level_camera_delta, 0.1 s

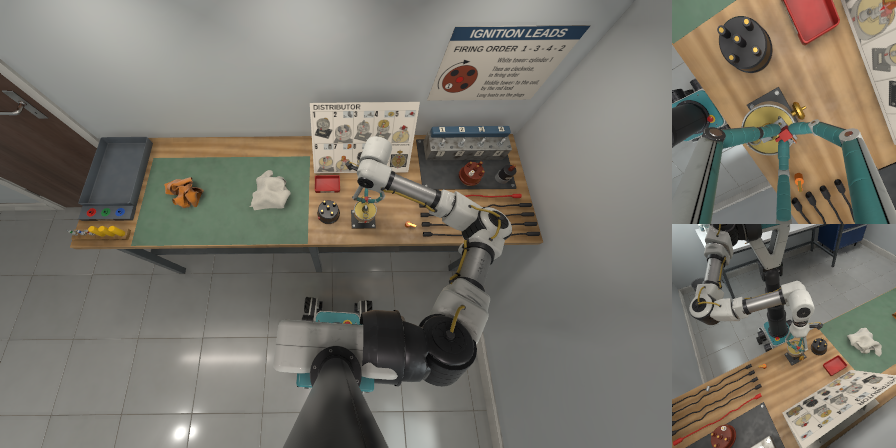R 112 982 480, 0 100 0, 85 0 52, 12, tips 0 -12 198, 12 7 199, -11 6 199. Base. Camera 1921, 0 93 36, 100 0 0

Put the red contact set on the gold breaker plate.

R498503498500502500488t500507498i485494495m513493495 B500500500
